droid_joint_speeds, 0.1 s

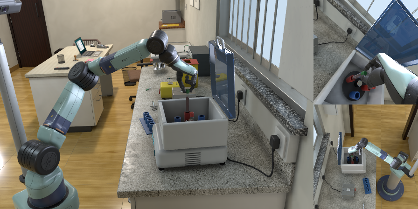R joints 77 -49 79 65 69 79 -21, 328 535 266, 1 2 -100, 65 76 2, 3, tips 15 34 124, 16 59 125, 7 45 62, -10 43 56, -22 42 51. Camera 1037 -322 666, -67 64 -38, 70 71 -5

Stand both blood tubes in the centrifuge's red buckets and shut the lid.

[-0.10, -0.09, 0.02, 0.22, 0.02, -0.13, -0.10, 1.00, 0.000, 0.000, 0.000, 0.000, 0.000, 0.000, 0.000, 0.000, 0.000, 0.000, 0.000, 0.000, 0.000, 0.000, 0.000]
